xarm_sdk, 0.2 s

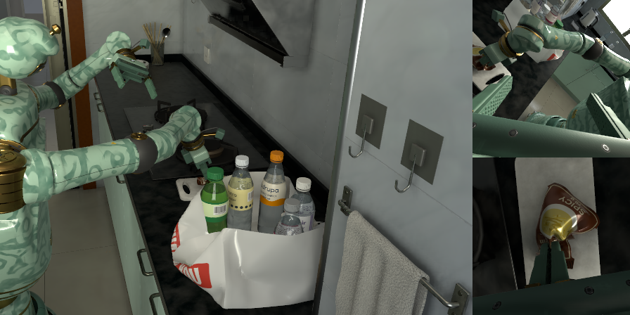R 620 161 51, 37 13 -92, 4 -99 -12, 3. L 434 279 301, 14 -88 -45, -84 -34 43, 110. Camera 226 -1153 729, 32 85 -41, 94 -33 5
right.set_servo_cartesian([619.8, 160.6, 51.2, -172.3, -21.5, -0.7])
right.set_gripper_position(23)
left.set_servo_cartesian([433.5, 279.0, 301.0, 136.4, -51.7, -30.8])
left.set_gripper_position(850)

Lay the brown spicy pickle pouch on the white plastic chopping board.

right.set_servo_cartesian([612.7, 161.0, 36.5, -173.5, -21.1, 0.0])
right.set_gripper_position(0)
left.set_servo_cartesian([433.4, 279.1, 300.9, 136.4, -51.8, -30.8])
